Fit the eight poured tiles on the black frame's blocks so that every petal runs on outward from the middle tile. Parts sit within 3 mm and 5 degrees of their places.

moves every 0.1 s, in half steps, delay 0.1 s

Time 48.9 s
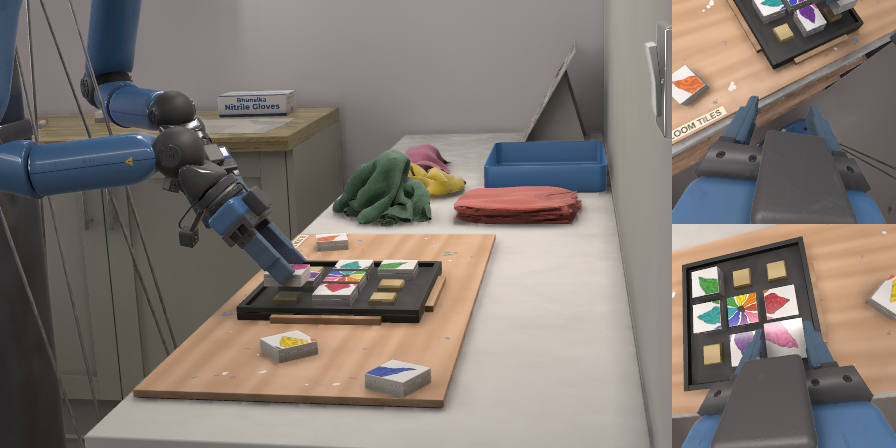C512 R484597619566574485479500402053e367552642 L457591686544572446423500437070e389541785

R499522503
R500520500
R500516500
R500514500
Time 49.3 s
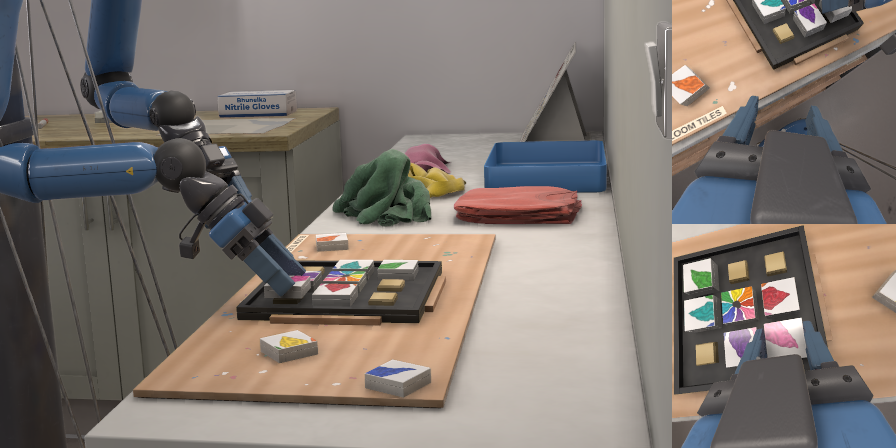C512 R484602620566574485479500402053e367552641 L457591686544572446423500437070e389541785

R500512500
R499508498
R500504500
R500504500
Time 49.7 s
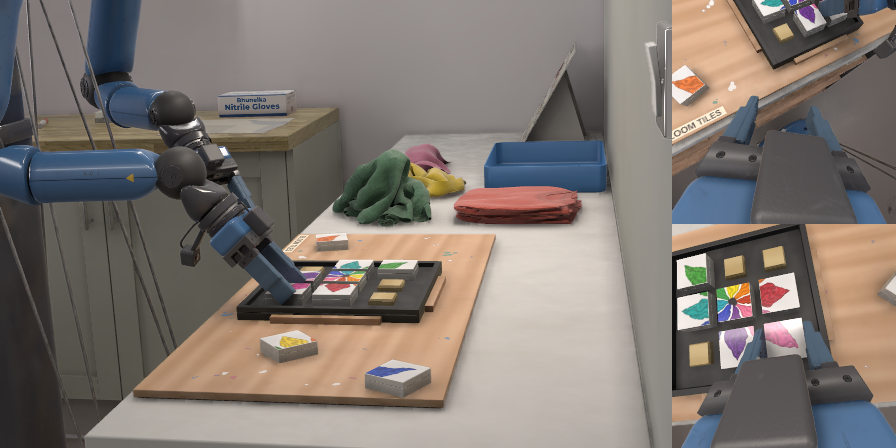C512 R484604620566574486479500402053e367552641 L457591686544572446423500437070e389541785

hold
hold
R500500500
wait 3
R500500500500500500510
R500500500500500500505
hold
hold
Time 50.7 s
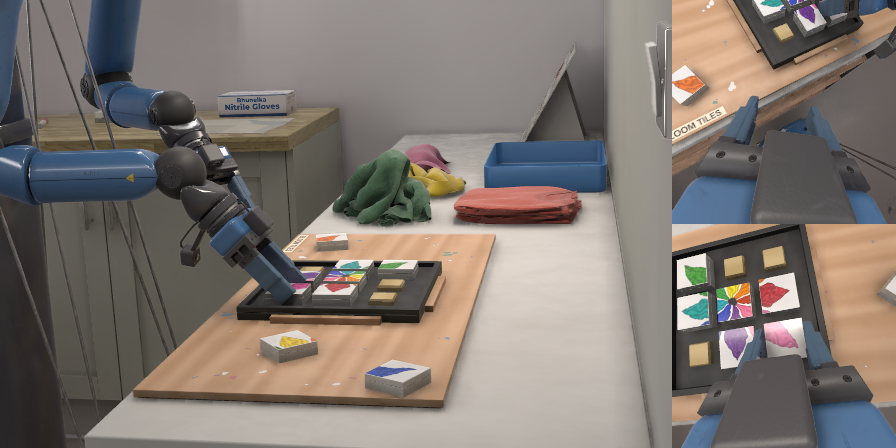C512 R484604620566574485479500402062e367552641 L457591686544572446423500437070e389541785

R500498500
R500490500
R500480500
R500466500
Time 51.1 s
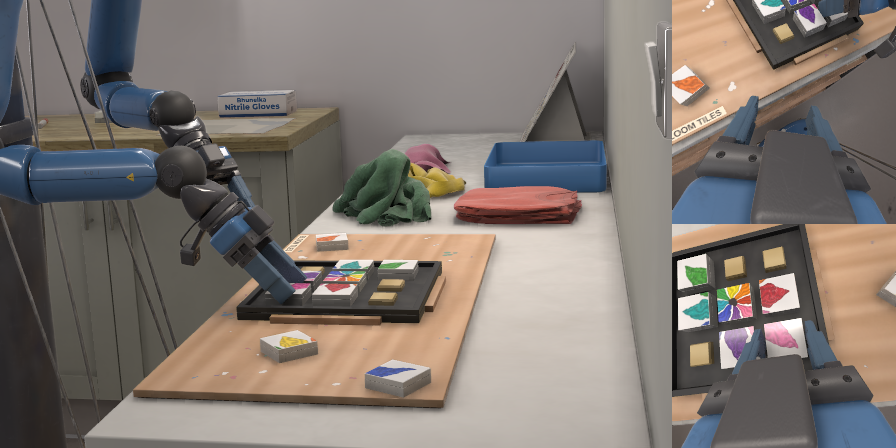C512 R484603620566574486479500402058e367552641 L457591686544572446423500437070e389541785

R503462495500502500500
R507472483500506500500
R515482463500508500512
R525488441500512500500
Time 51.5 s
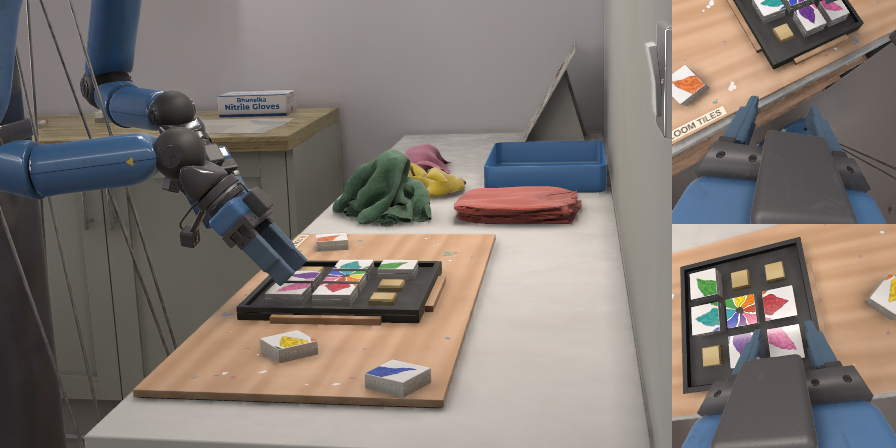C512 R485596617565574484476500403058e369553642 L457591686544572446423500437070e389541785

R533492422500514500500
R539494409500514500500
R541496402500516500500
R540500400500516500500
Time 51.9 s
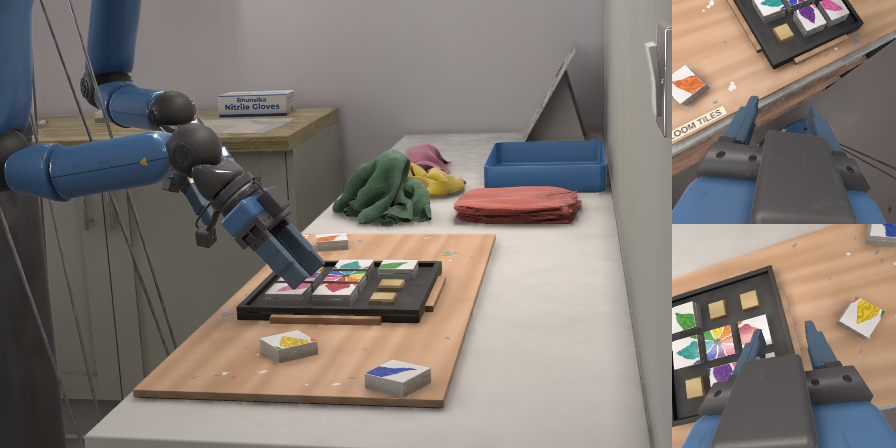C512 R493595599563574477466500406059e384556641 L457591686544572446423500437070e389541785

R540502400500516500500
R540502400498516501500
R540502400497514499500
R541502402497514499500
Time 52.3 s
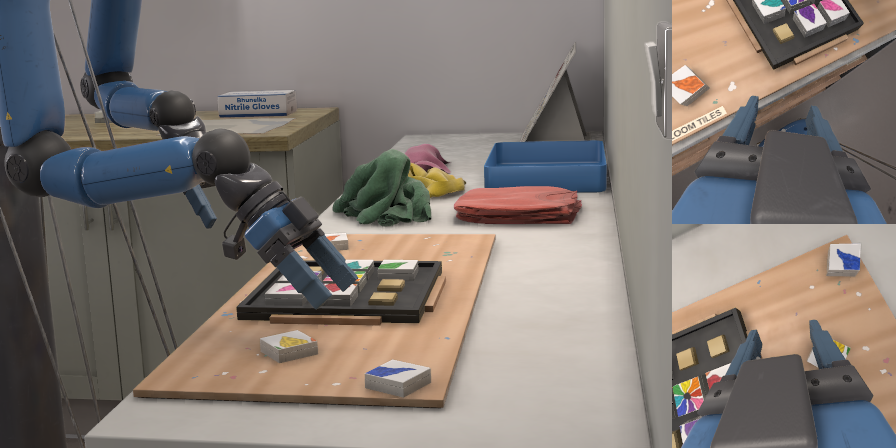C512 R502595577560574470455500411070e400556633 L457591686544572446423500437070e389541785

R539502403500516500500
R541502402500516500500
R539502403500516500500
R537504410500516500500
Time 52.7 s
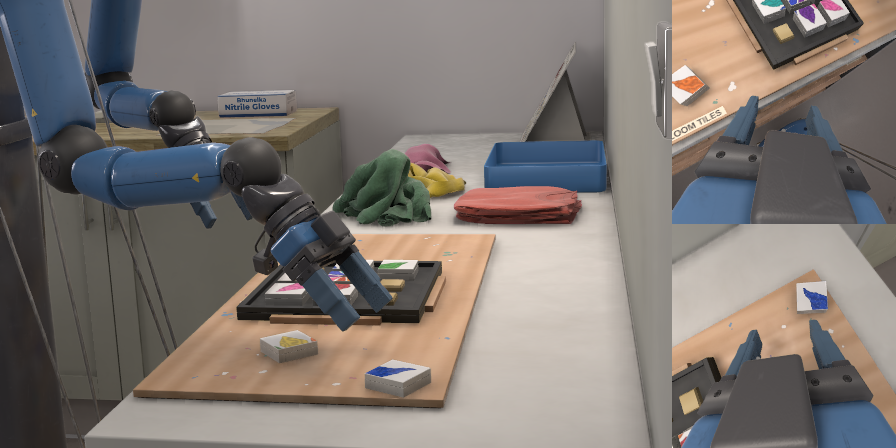C512 R512596554557573463445500416070e415552621 L457591686544572446423500437070e389541785

R531504422500514500500
R523502442497512499500
R515500463497508499500
R507498483500504500500
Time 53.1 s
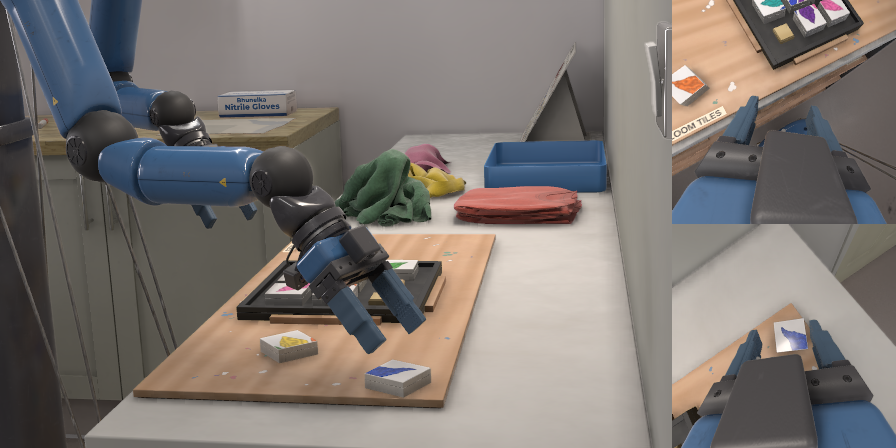C512 R518597539553573457437500422070e424547612 L457591686544572446423500437070e389541785

R503498495
hold
hold
R500516500
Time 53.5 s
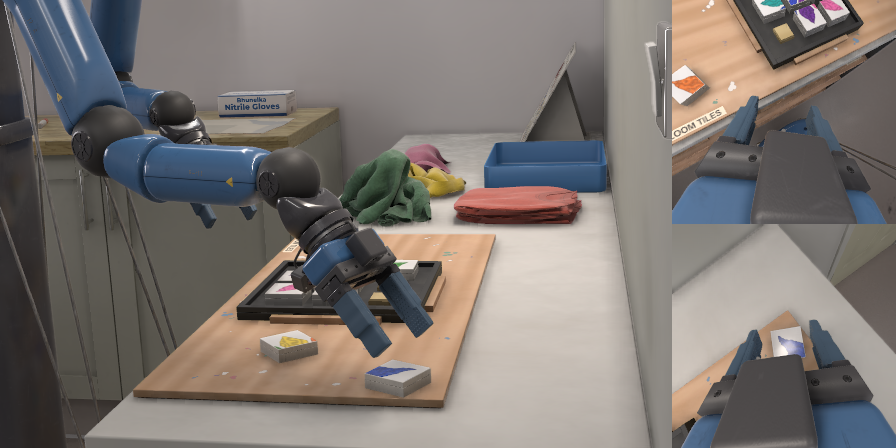C512 R519597537553573457436500423070e425546612 L457591686544572446423500437070e389541785

R498532501
R498538501500502500500
R500538500
R500530500
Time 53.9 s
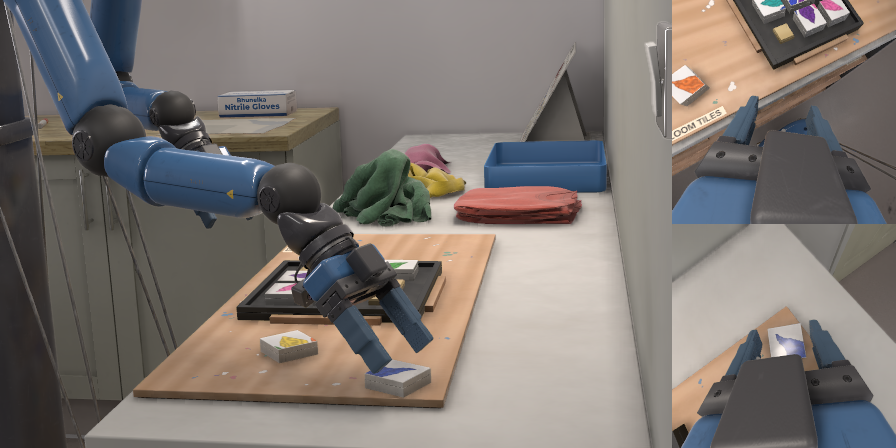C512 R518603537552573456436500423070e426546611 L457591686544572446423500437070e389541785

R499520503
R500510500
R500502500
hold
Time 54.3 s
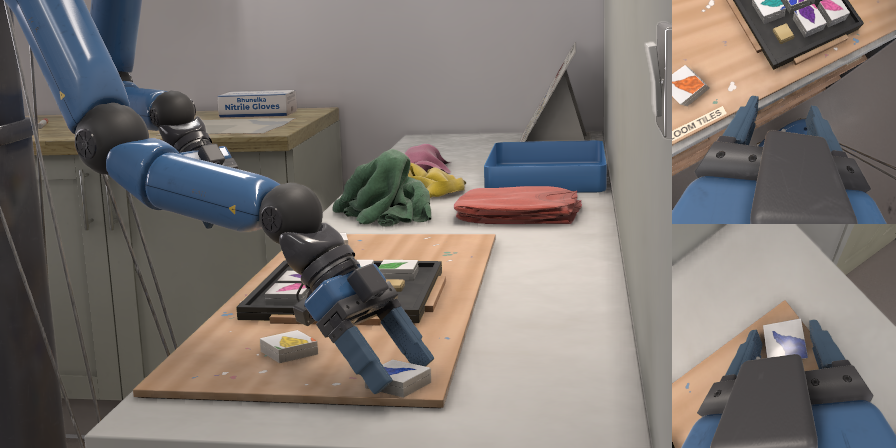C512 R518607537552573456436500423070e426545611 L457591686544572446423500437070e389541785

R500500500500500500474
R500500500
hold
hold
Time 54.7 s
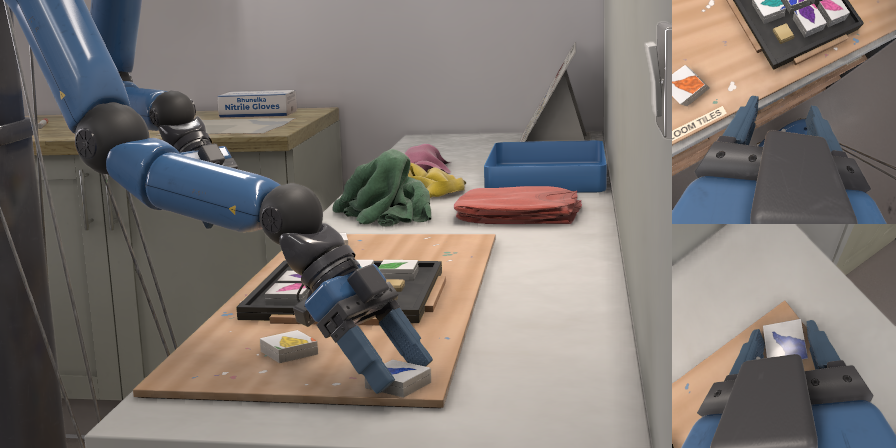C512 R518607537552573456436500423053e426545611 L457591686544572446423500437070e389541785

hold
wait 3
R500490500
R500480500
R500468500
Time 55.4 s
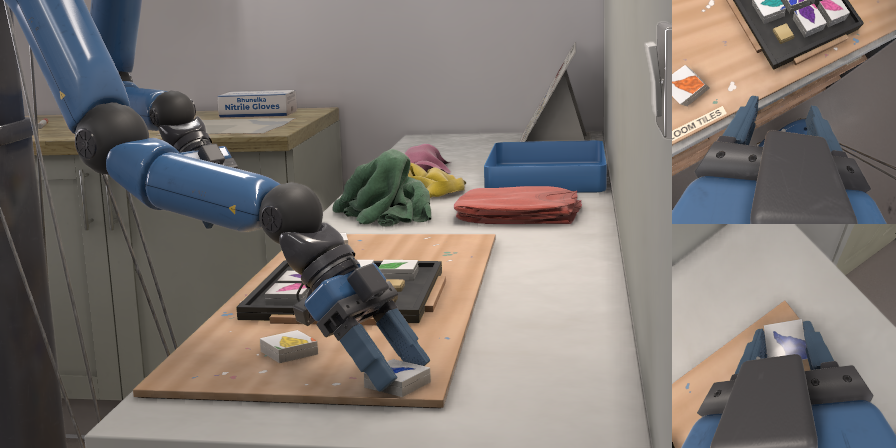C512 R518606537552573456436500423053e426545611 L457591686544572446423500437070e389541785

R499458503500498500500
R498462513500490500500
R497472524500480500500
R494478540500472500500
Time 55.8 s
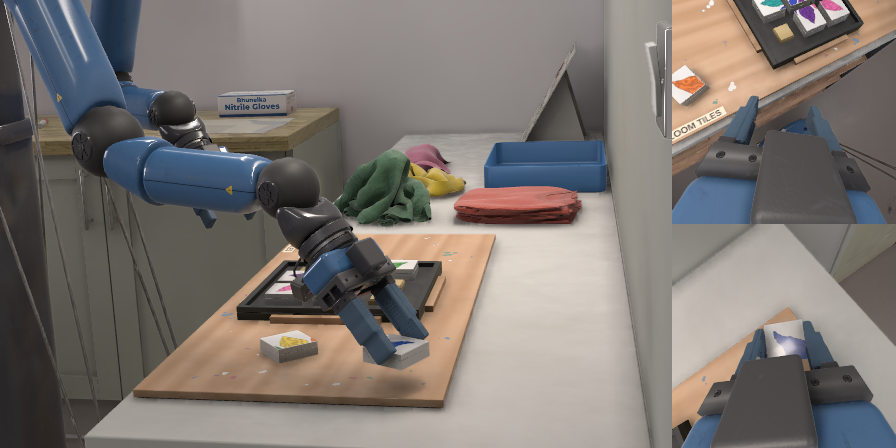C512 R518598539555573459440500420053e423547613 L457591686544572446423500437070e389541785

R490482558500466500500
R488486571500462500500
R486492578500462500500
R487496580500462500500
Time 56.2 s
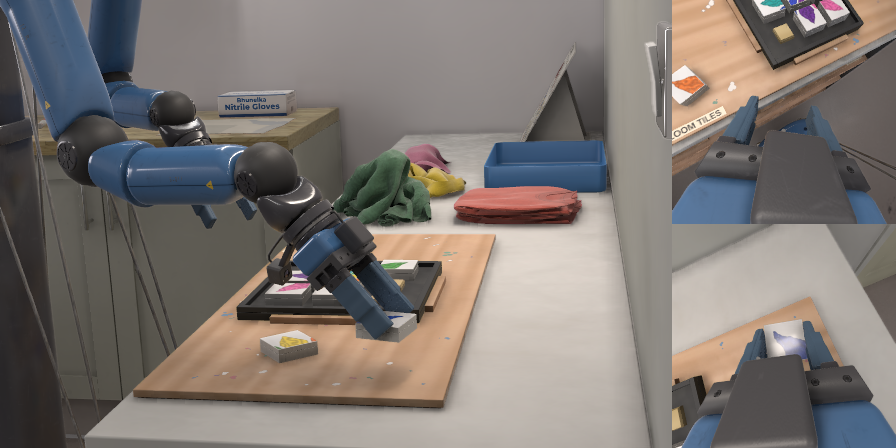C512 R516595553563573475463500407053e416551619 L457591686544572446423500437070e389541785

R485500581500462500500
R485502581500464500500
R485502581502464499500
R484500579502462499500
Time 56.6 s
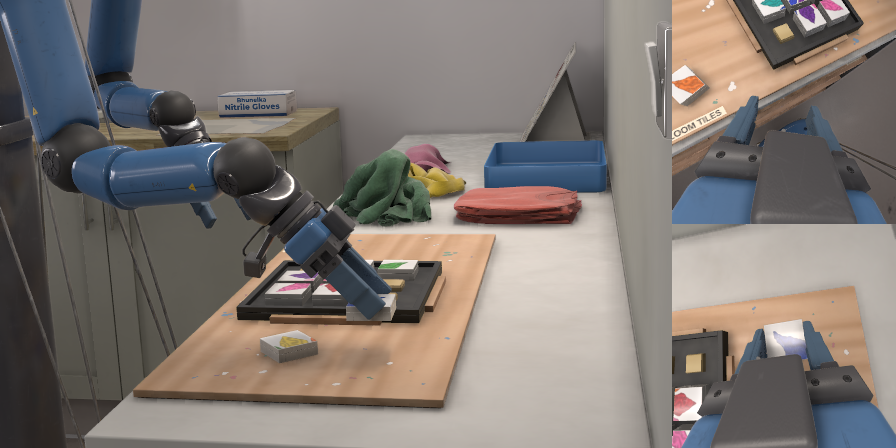C512 R512595571568573493490500400053e409554624 L457591686544572446423500437070e389541785

R482500580500462500500
R483502582500462500500
R483502582500462500500
R482502580502462499500
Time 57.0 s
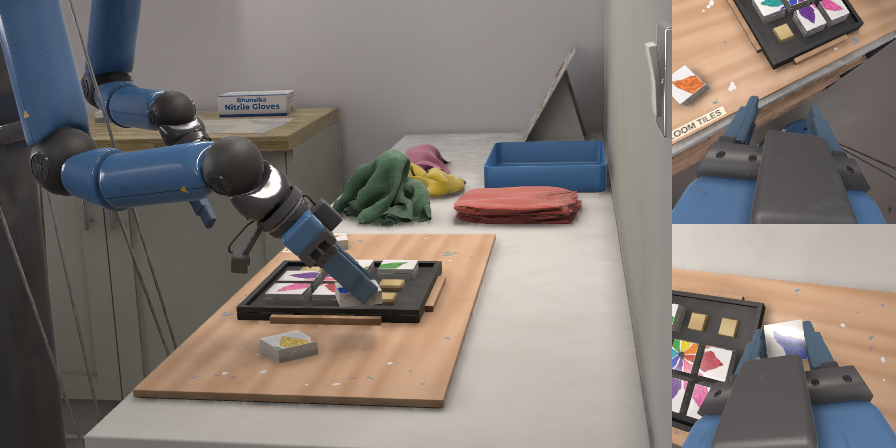C512 R509595589567573513519499402053e404555629 L457591686544572446423500437070e389541785

R480502580502464499500
R480502580500464500500
R480502580500462500500
R480502578500462500500
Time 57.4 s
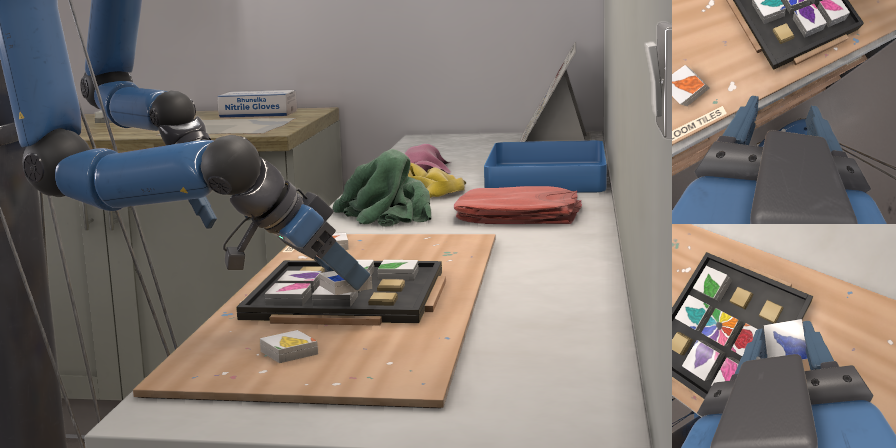C512 R504595607561573531546499411053e401555632 L457591686544572446423500437070e389541785

R480502578501462502500
R478502579501464502500
R478502579502464499500
R478502579502462499500
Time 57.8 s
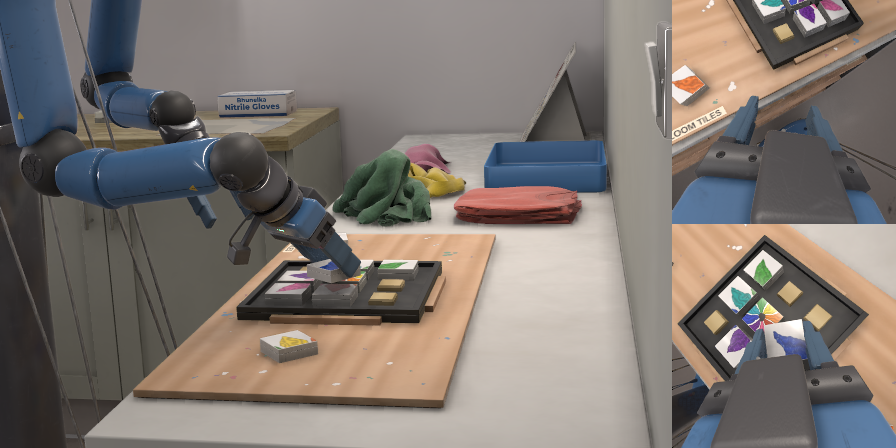C512 R499596624549573547569500428053e399556634 L457591686544572446423500437070e389541785

R477502577500462500500
R477502577500462500500
R479502577500464500500
R480502572500464500500
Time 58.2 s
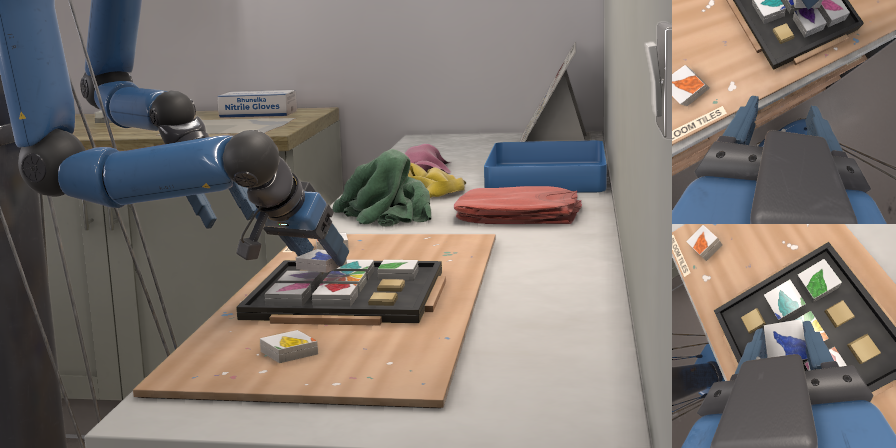C512 R494597642534573559587500451053e400556635 L457591686544572446423500437070e389541785

R479502564502464499500
R483502550503468501500
R488502534501476502500
R494500519500486500500
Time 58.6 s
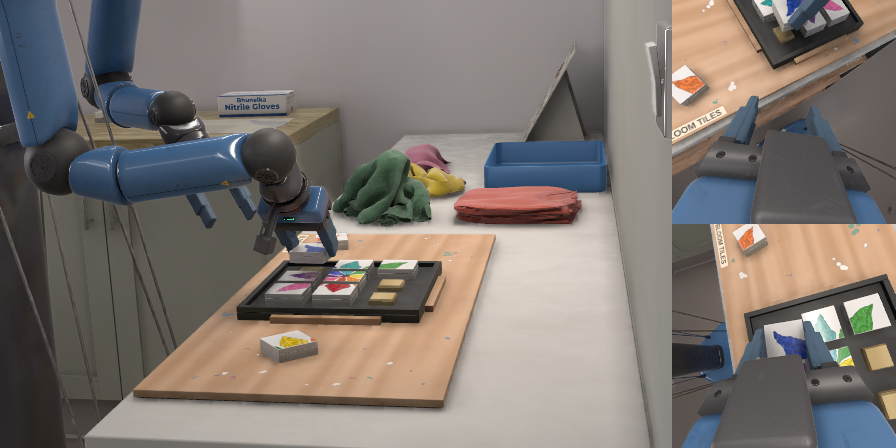C512 R490597655517573566597500474053e403555635 L457591686544572446423500437070e389541785

hold
hold
R500500500500500500500
R500500500
hold
